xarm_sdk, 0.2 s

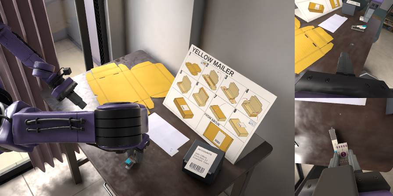R 417 -305 72, 1 0 -100, 22 -97 0, 28. L 420 21 97, 28 -77 -57, -94 -34 0, 0. Base. Camera -12 -823 957, 51 54 -67, 73 -69 0
right.set_servo_cartesian([417.2, -305.5, 72.2, 179.9, -0.5, 13.0])
right.set_gripper_position(255)
left.set_servo_cartesian([420.4, 20.7, 96.8, -179.6, -55.1, -70.4])
left.set_gripper_position(0)
base.move(0.0, 0.0, 0.0)

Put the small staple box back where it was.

right.set_servo_cartesian([408.7, -373.7, 60.1, 179.9, -0.5, -8.2])
right.set_gripper_position(228)
left.set_servo_cartesian([420.4, 20.8, 96.9, -179.5, -55.1, -70.4])
base.move(0.2, 0.0, 0.0)
